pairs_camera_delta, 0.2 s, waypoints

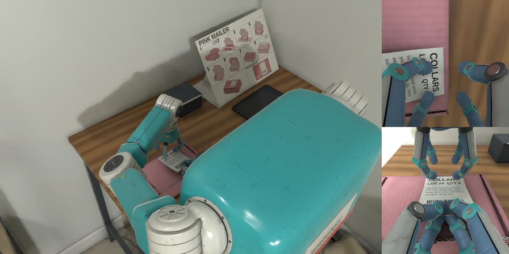R -19 132 1223, -60 -29 75, 69 29 66, 0, tips 0 -6 123, 6 0 123, 0 6 123, -6 0 122. L -86 75 1281, -8 64 77, -99 -12 -1, 45, tips 0 29 123, 29 0 123, 0 -29 123, -30 0 123. Base. Camera 1841, -1 -72 -70

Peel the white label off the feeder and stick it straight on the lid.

R: position x=+0 y=+0 z=+1 thumb thumb_x=+0 thumb_y=+13 thumb_z=-8 index index_x=-20 index_y=+0 index_z=-14 middle middle_x=+0 middle_y=-24 middle_z=-18 ring ring_x=+20 ring_y=+0 ring_z=-14 | L: position x=+1 y=+14 z=+13 rotation rx=+0.1 ry=+0.0 rz=+0.0 grip=+1 thumb thumb_x=+0 thumb_y=+0 thumb_z=+0 index index_x=+0 index_y=+0 index_z=+0 middle middle_x=+0 middle_y=+0 middle_z=+0 ring ring_x=+0 ring_y=+0 ring_z=+0 | base forward=+0 left=+0 turn_left=+0.0
